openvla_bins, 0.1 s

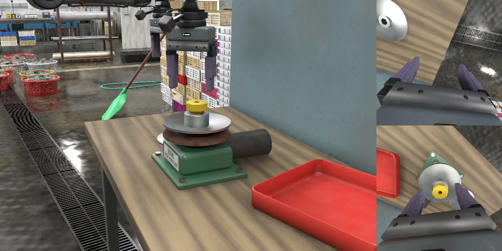R 7 -93 859, 0 96 30, -92 -11 37, 76. L -84 -236 1308, 1 96 30, -52 -25 82, 94. Camera 380, 0 -95 -30

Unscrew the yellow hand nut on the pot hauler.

132 127 132 128 132 130 206 128 128 128 128 128 128 255
